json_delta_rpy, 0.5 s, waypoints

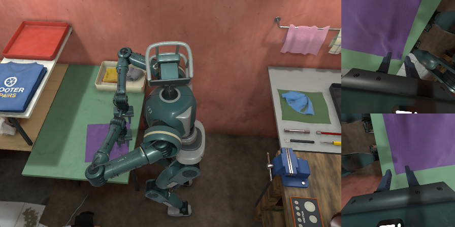R 306 -84 875, 2 0 -100, 98 18 1, 37. L 289 78 877, 2 1 -100, -98 -18 -2, 36. Base. Camera -60 918 2274, 6 -61 -79, -100 -8 -1

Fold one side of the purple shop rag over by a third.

{"right": {"position": {"x": -4.0, "y": -1.0, "z": -64.7}, "rotation": {"roll": 0.5, "pitch": -1.2, "yaw": 0.1}}, "left": {"position": {"x": -7.1, "y": -6.5, "z": -65.2}, "rotation": {"roll": 0.1, "pitch": -1.5, "yaw": -0.5}}}
